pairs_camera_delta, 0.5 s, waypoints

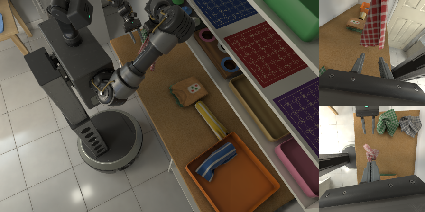R -39 -394 1282, -17 21 96, 78 -57 26, 2. L -135 -426 1521, 41 91 10, -88 42 -23, 40. Base. Camera 2175, 2 -44 -90

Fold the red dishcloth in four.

R: position x=-1 y=-1 z=+0 rotation rx=-0.3 ry=+3.6 rz=+7.5 grip=-2 | L: position x=-6 y=+9 z=-4 rotation rx=-0.1 ry=-3.9 rz=-8.7 grip=-3 | base forward=+0 left=+0 turn_left=+0.0
